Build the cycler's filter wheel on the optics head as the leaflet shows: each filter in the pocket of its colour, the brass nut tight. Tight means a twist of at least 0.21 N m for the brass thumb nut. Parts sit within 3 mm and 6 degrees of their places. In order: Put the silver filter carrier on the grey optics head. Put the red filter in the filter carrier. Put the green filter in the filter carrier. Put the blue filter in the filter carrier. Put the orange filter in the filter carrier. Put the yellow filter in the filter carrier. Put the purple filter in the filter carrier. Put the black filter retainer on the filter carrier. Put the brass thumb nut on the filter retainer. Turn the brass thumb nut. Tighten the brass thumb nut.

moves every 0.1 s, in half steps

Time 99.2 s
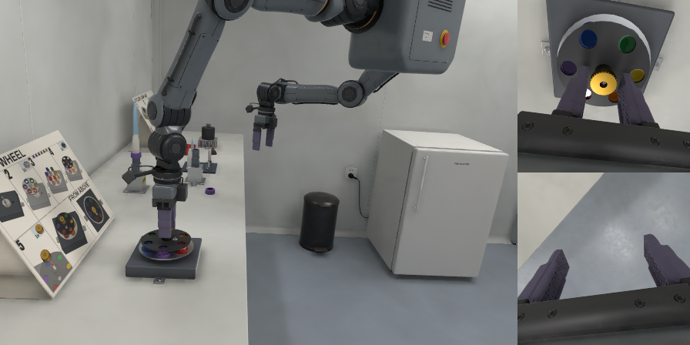C517 R511591634497600499550502586094e589531615 L451610470500600500490500600039e481472455

L500500500500392500500
L500500500500392500500
L500500500500390500500
L500500500500390500500
L500500500500392500500
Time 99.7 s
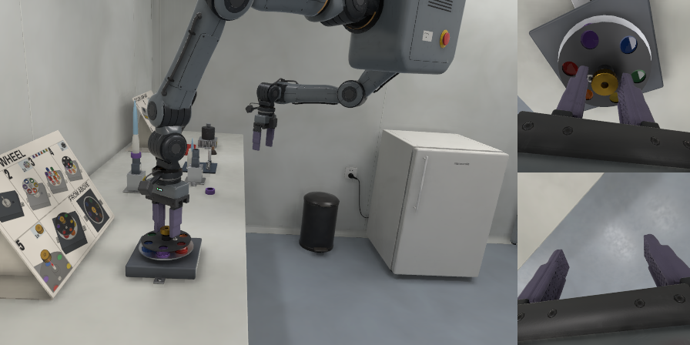C517 R511591634497600499550502586094e589531615 L451610470500600500409500541039e481472455

L500500500500392500500
L500500500500392500500
L500500500500392500500
L500500500500390500500
L500500500500390500500
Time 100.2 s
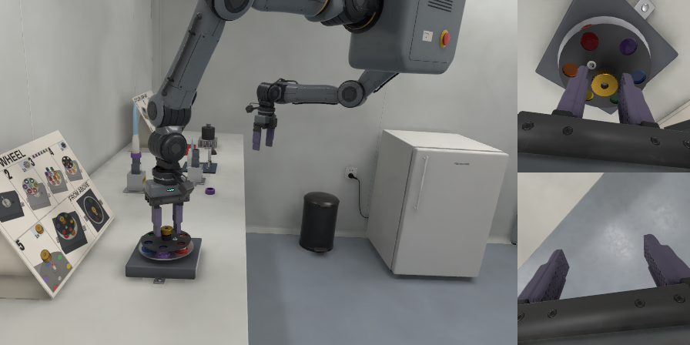C517 R511591634497600499550502586094e589531615 L451610470500600500419500442039e482472455

L500500500500392500500
L500500500500392500500
L500500500502392500500
L500500500502392500500
L500498500500390500500
